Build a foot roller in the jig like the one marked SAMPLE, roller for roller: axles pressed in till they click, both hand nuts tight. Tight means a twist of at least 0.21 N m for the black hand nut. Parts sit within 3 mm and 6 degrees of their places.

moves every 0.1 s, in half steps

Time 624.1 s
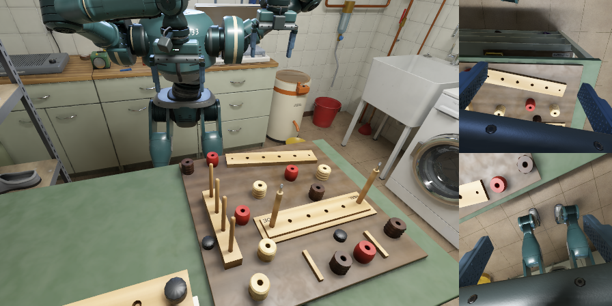C538 R467571413500600500401500488110e394527426 L536558455500600500599500512110e574519518

hold
B500500497
B502501488
B503501476
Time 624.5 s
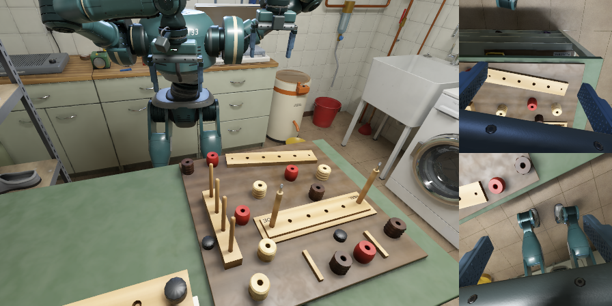C538 R465571413500600499400500490110e393527426 L534558453500600500600500509110e574519516

B505502463
B507502451
B508503442
B509503434
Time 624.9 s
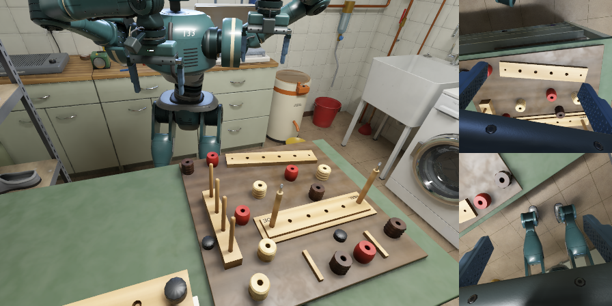C538 R451571408500600500400500505110e383527432 L526558438500600500600500495110e574519497

B510503427
B511503423
B511504420
B511504419
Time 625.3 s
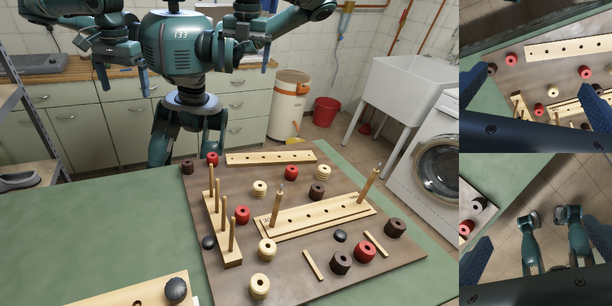C538 R429571406500600500404500527110e368527445 L508558419500600500596500472110e569519466

B510503421
B510503425
B510503430
B509503437
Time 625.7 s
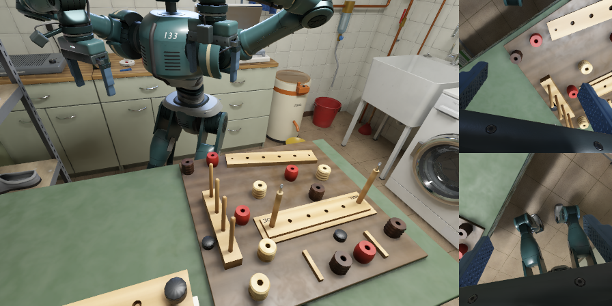C538 R408571409500600499412500547110e356527460 L488558404500600500588500453110e557519437

B507503445
B506502457
B504501468
B503501480
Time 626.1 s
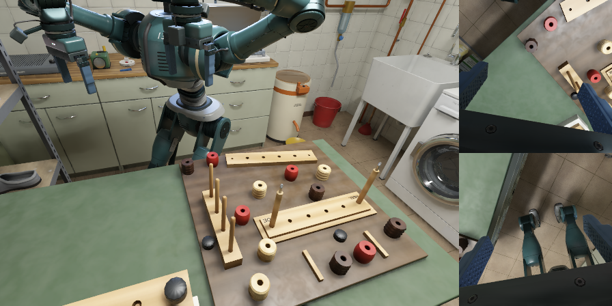C538 R396571413500600500418500557110e350527471 L475558398500600500582500443110e546519421

hold
hold
hold
hold
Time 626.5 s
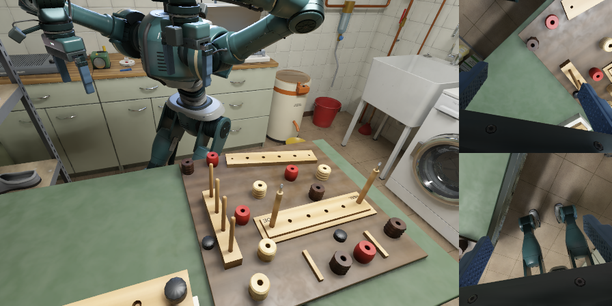C538 R396571413500600499418500558110e350527472 L475558398500600500581500442110e545519419

hold
hold
L502502499500498500460
L504508491500492500460
L508516482500484500460
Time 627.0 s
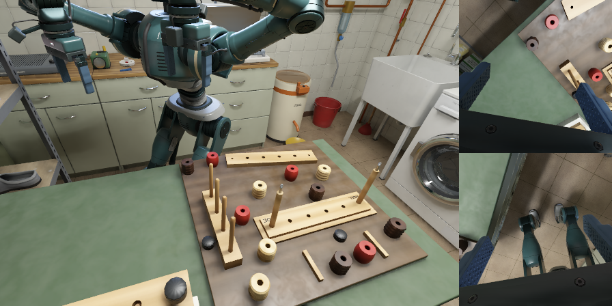C538 R396571413500600499418500558110e350527472 L475559398500600500583500444100e545520419

L513530467500470500460
L520544454500456500460
L526554441500446500460
L530562432500438500460
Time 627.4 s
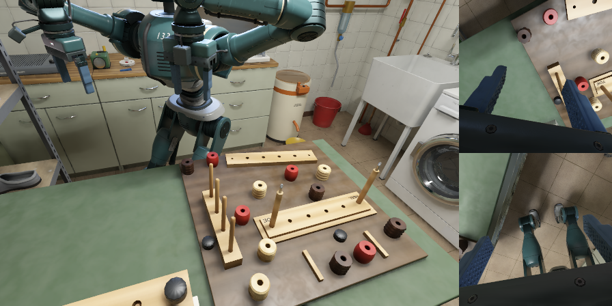C538 R396571413500600499418500558110e350527472 L479567389500600500595500470064e547525417

L531566429498434501464
L531566429498434501500
L532566426500434500500
L531564429500436500500
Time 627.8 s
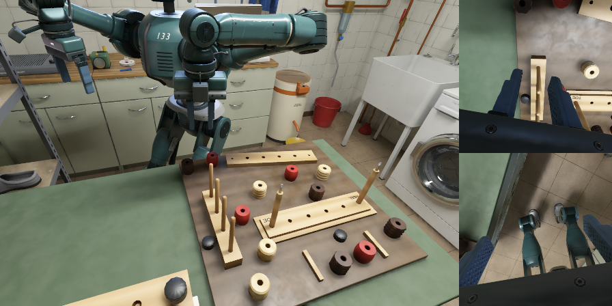C538 R396571413500600499418500558110e350527472 L486581374499600501599500517028e549532414

L528558436500440500500
L523548448498450501500
L516534463497464499500
L511522475499478498500
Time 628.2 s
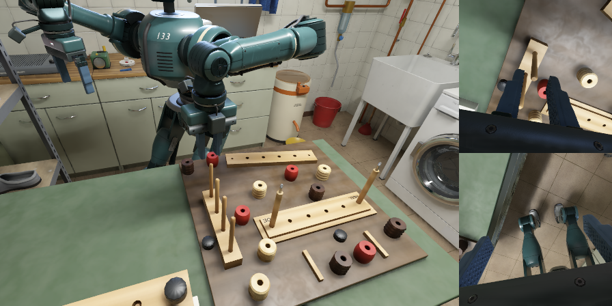C538 R396571413500600499418500558110e350527472 L491591363499600500586500551028e548534412

L505510488500490500500
L501504495
hold
hold
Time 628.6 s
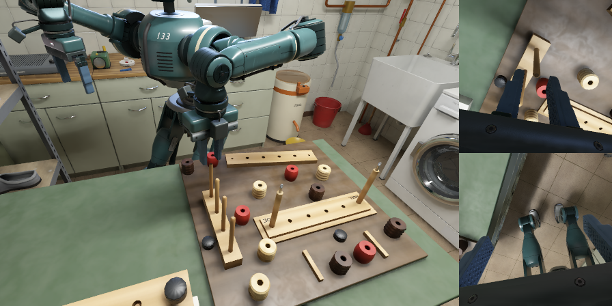C538 R396571413500600499418500558110e350527472 L492593361499600500584500555028e548534411

L498514501
L500530500e501506497
L500552500e501512495
L501568502499500498500
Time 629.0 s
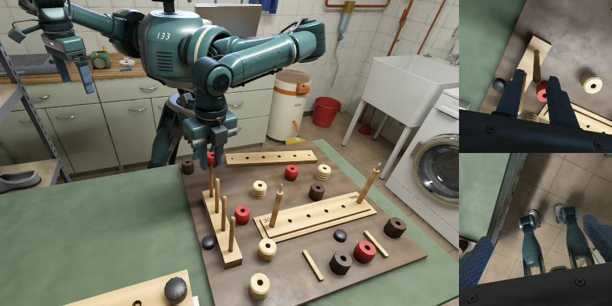C538 R396571413500600499418500558110e350527472 L492599361500600500584500554028e548536410

L501576502
L502572499
L502558499
L500538500500498500479
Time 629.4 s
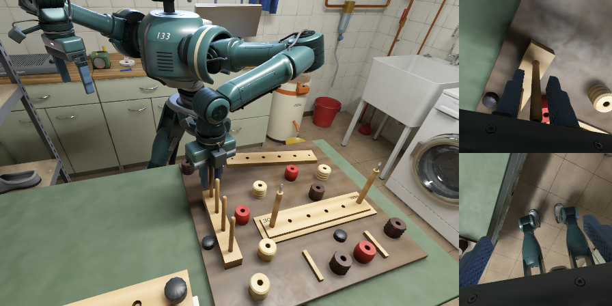C538 R396571413500600500418500558110e350527472 L492613361500600500584500554028e548541408

L498520501
hold
hold
L500500500
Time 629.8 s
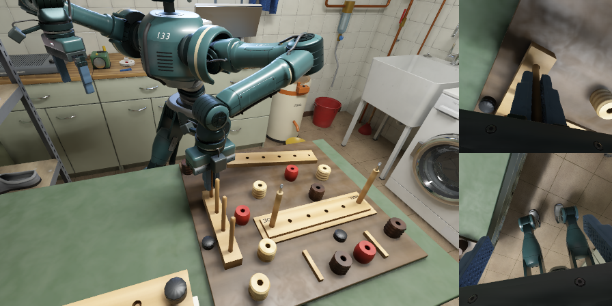C538 R396571413500600500418500558110e350527472 L492616361501600500583500555009e548542407

hold
L500500500500502500497
hold
L500500500500500500500
L500496500
L500478500
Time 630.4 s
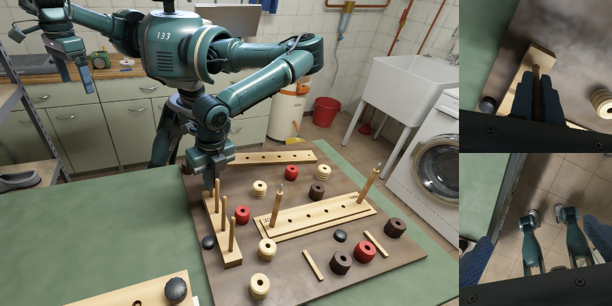C538 R396571413500600500418500558110e350527472 L492616361500600500584500555009e548542407

L503456501
L516450500500494500500
L534458499500486500500
L570476497501472497500
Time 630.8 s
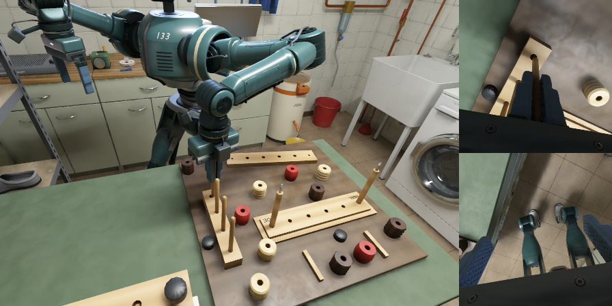C538 R396571413500600500418500558110e350527472 L495607361500600500581500558009e550539411

L596492498501462497500
L609500497499454498500
L614500497500452500500
L615500496500452500500
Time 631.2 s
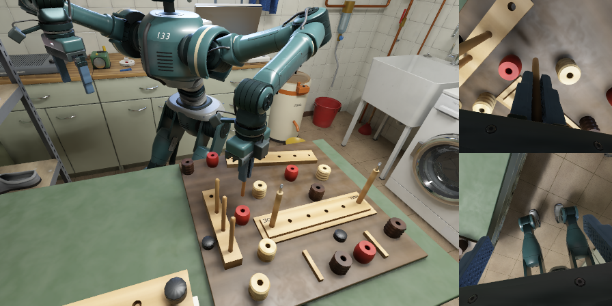C538 R396571413500600500418500558110e350527472 L516606361500600500560500580009e553529423

L617500495500452500500
L615500496500452500500
L615500496502452499500
L618500497501452497500
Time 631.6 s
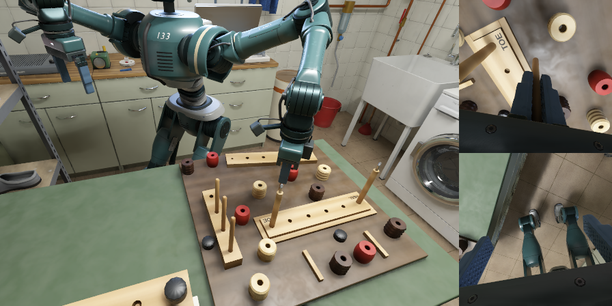C538 R396571413500600499418500558110e350527472 L541606360500600500528500596009e555525429

L617500495499454498500
L615504496499452498500
L615508496500452500500
L611510496500454500500
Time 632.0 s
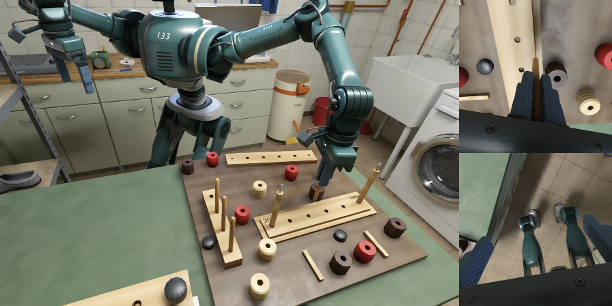C538 R396571413500600499418500558110e350527472 L565607359501600500494500600009e556527430

L601510495500458500500
L579510496499468498500
L552508498501480497500
L527504498501488497500
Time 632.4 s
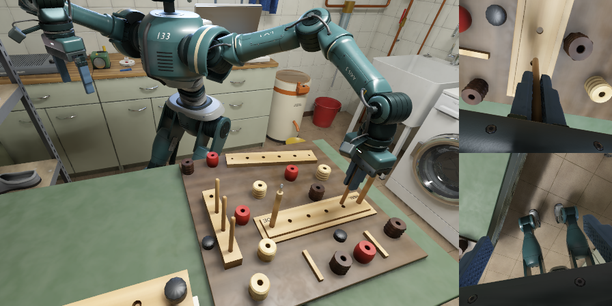C538 R396571413500600499418500558110e350527472 L582608359501600500471500596009e557532427

L509500499500496500500
hold
hold
L503510501
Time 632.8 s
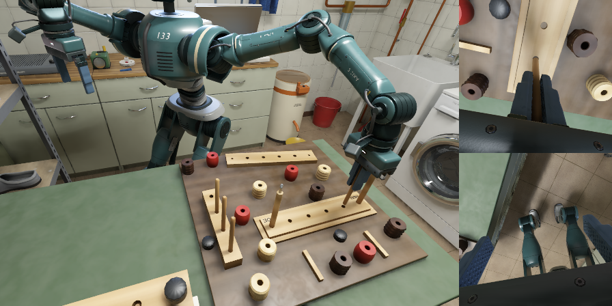C538 R396571413500600499418500558110e350527472 L583608359501600500469500595009e557532426

L504522502501500497500
L503526501
L501524502
L500526500
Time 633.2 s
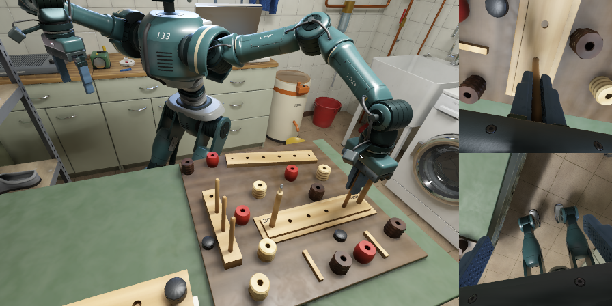C538 R396571413500600499418500558110e350527472 L584613359502600501469500595009e557534426

L500532500
L500530500
L500536500
L500530500
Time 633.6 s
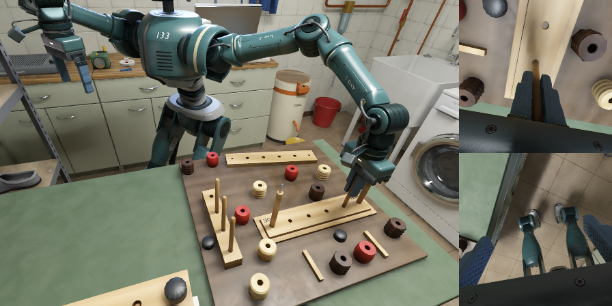C538 R395571414500600499418501558110e350527472 L584615359502600500469501595009e557535425

L499518498503502501504
L499508498
L500500500
L500498500500500500500
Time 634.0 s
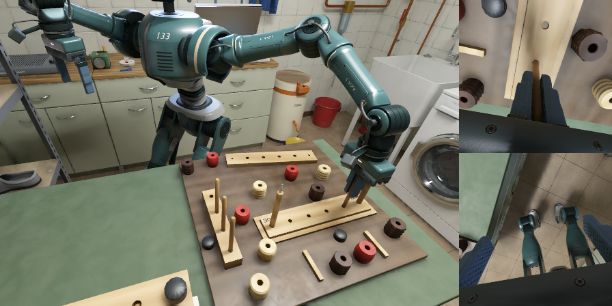C538 R396571413500600499418500558110e350527472 L584615359502600501469500595009e557535425

hold
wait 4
L500502500
L500504500500500500519
hold
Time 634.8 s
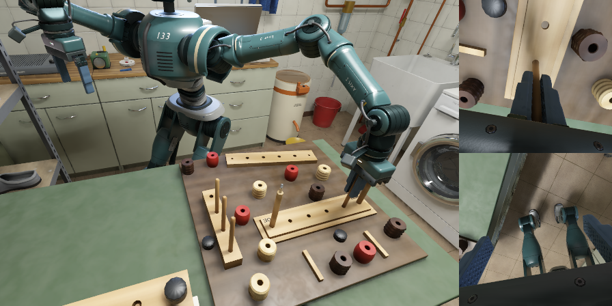C538 R396571413500600499418500558110e350527472 L584615359502600501469500595012e557535425

L500500500
L500478500
L500454500
L500426500
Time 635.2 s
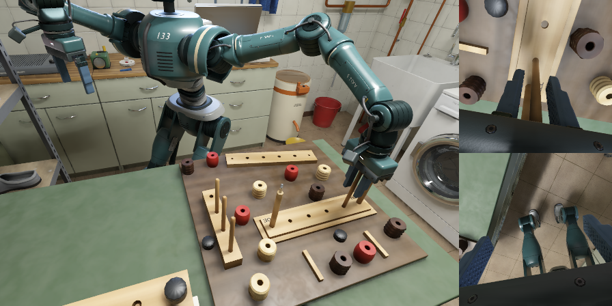C538 R396571413500600500418500558110e350527472 L584611359502600501469500595028e557533426

L497410499
L488416495500504500500
L470440487500508500500
L443468473501516502500
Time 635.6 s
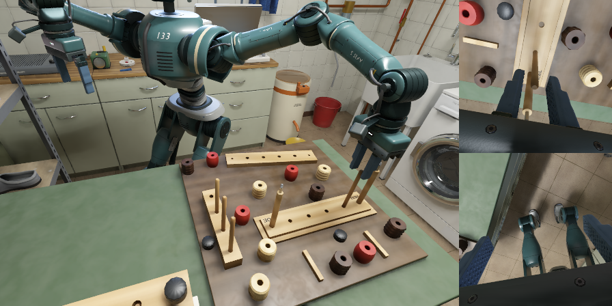C538 R396571413500600499418500558110e350527472 L581595358502600501471500596028e555528428

L421482463500522500500
L404488458500528500500
L401488456500528500500
L400488454501528502500
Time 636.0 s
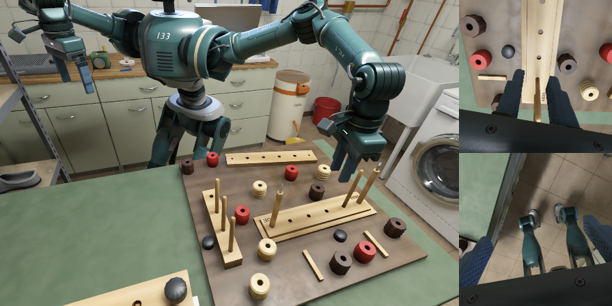C538 R396571413500600499418500558110e350527472 L563592349502600501489500599028e552526423

L400488454501528502500
L397488453498530501500
L400488454498528501500e468502452
L400490454500528500500e459498450
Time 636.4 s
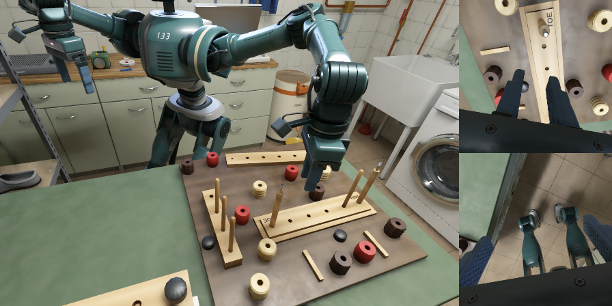C538 R396571413500600499418500558110e350527472 L542589340502600501510499600028e547527414

L399494452501530502500e449494448
L400502454499530503500
L400508454499528503500
L402516455498528501500
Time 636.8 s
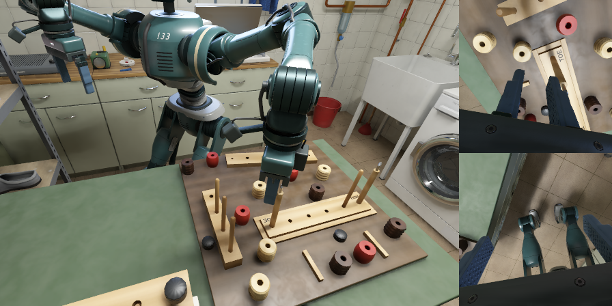C538 R396571413500600499418500558110e350527472 L521589330501600501530498595028e535526403

L409520458498526501500
L427520466498520501500
L452514477499514503500
L477506488
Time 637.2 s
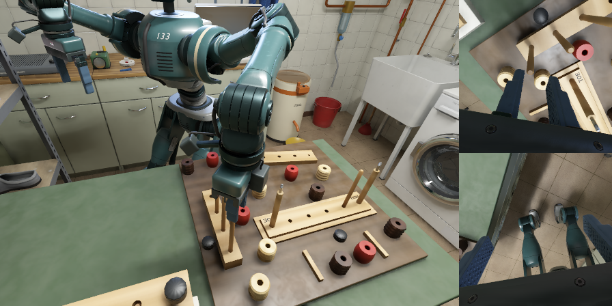C538 R396571413500600499418500558110e350527472 L506593323501600501544498590028e524527395

L493502495
hold
hold
hold
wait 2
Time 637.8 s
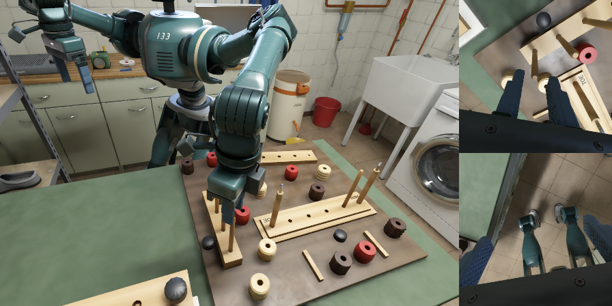C538 R396571413500600500418500558110e350527472 L505594323500600501545499589028e523527394

L503498501
hold
hold
hold
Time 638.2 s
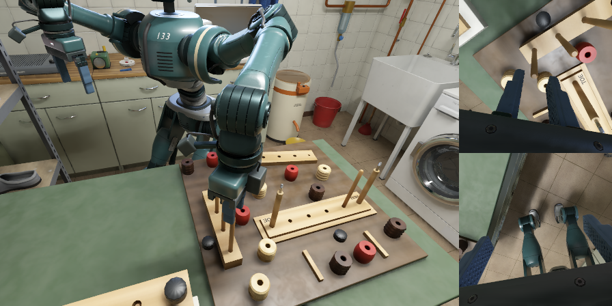C538 R396571413500600500418500558110e350527472 L505593323500600501545499589028e523527395

L500524500
L500550500
L502578499
L501592497
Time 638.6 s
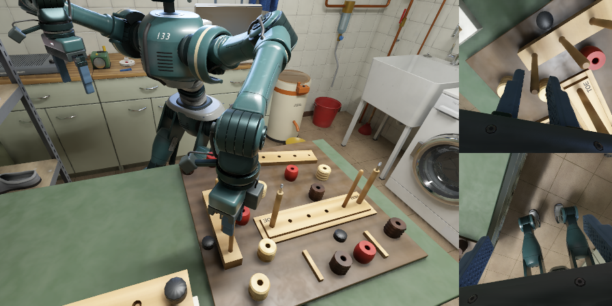C538 R396571413500600499418500558110e350527472 L505605323501600501545499589028e524530393

L502584499497500499500
L502560499497500499479
L500532500
L500514500
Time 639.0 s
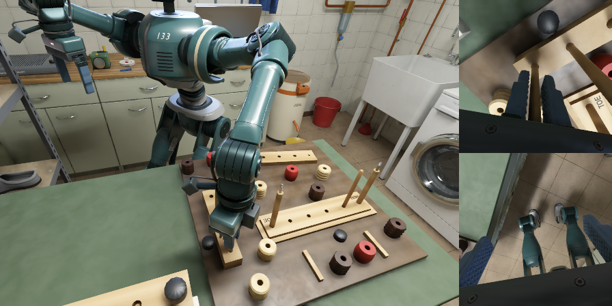C538 R396571413500600499418500558110e350527472 L506616323501600500545500589012e523535391

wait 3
L500500500500500500497
hold
hold
L500480500
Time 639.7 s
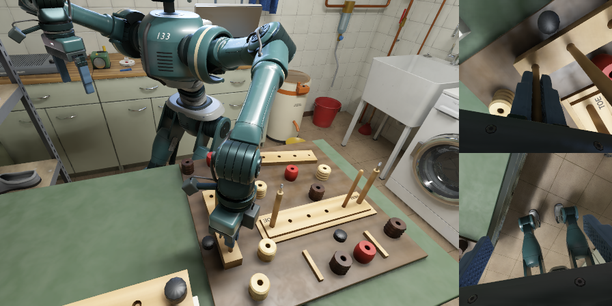C538 R396571413500600500418500558110e350527472 L506616323501600500545500589009e523535391

L502458499
L515444498
L534446499500498500500
L568454498502494499500
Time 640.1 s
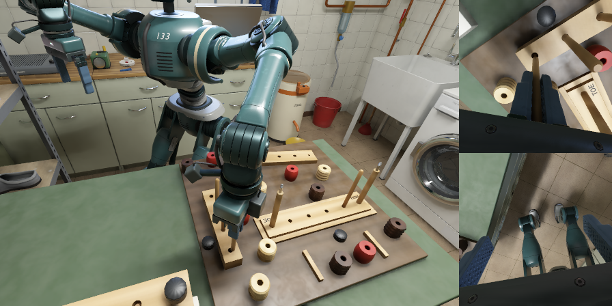C538 R396571413500600500418500558110e350527472 L509607322501600500544500590009e525532393

L590464499500490500500
L601478511500488500500
L605488525499488498500
L603500542499490498500
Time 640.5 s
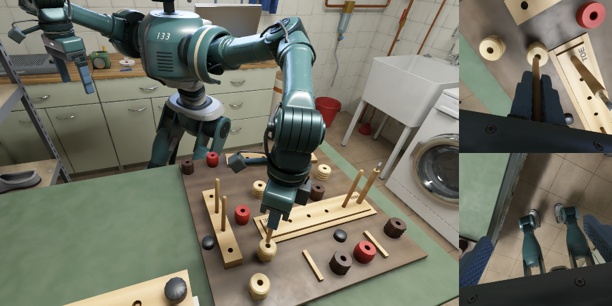C538 R396571413500600500418500558110e350527472 L529601325501600500537500593009e535533399

L594510555499490498500e565502557
L588516560500490500500e556496558
L584516562502488499500e545488557
L583520563502488499500e535486553
